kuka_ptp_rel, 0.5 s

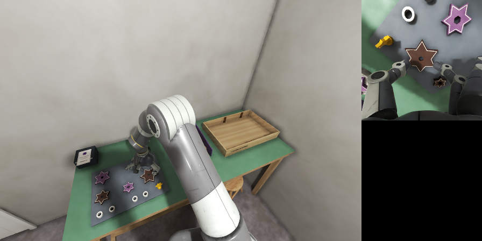R joints -27 39 4 104 -16 43 -41, 529 275 66, 0 0 -100, 44 90 0, 58, tips 0 -41 175, 30 125 156, 0 40 178, -30 125 156. Torso joints 774. Base. Camera 25 144 854, 77 -11 -63, -15 -99 0

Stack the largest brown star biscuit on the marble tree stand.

PTP_REL {A1 -0.21, A2 3.32, A3 -0.18, A4 -0.48, A5 0.45, A6 -3.33, A7 1.35}
GRIP(39.6)
SET_thumb({thumb_x 0.0, thumb_y 4.3, thumb_z 0.1})
SET_middle({middle_x 0.0, middle_y -4.1, middle_z 0.1})
